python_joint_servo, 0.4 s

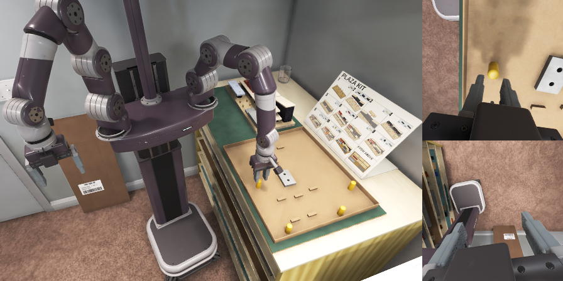R joints 44 -3 9 128 0 47 -44, 249 -370 351, 0 0 -100, 0 -100 0, 94. L joints 17 31 43 95 0 11 151, 379 287 86, 0 0 -100, 21 98 0, 29. Torso joints 944. Base. Camera 903 -213 919, -66 34 -66, 48 88 -2
right.servo_j([0.768, -0.061, 0.165, 2.225, 0.000, 0.813, -0.768])
right.gripper.move(0.094)
left.servo_j([0.298, 0.548, 0.742, 1.653, -0.007, 0.197, 2.634])
left.gripper.move(0.029)
torso.move(0.944)
base.move(0.000, 0.000, 0.000)

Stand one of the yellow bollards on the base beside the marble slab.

left.servo_j([0.303, 0.600, 0.758, 1.621, -0.007, 0.161, 2.629])
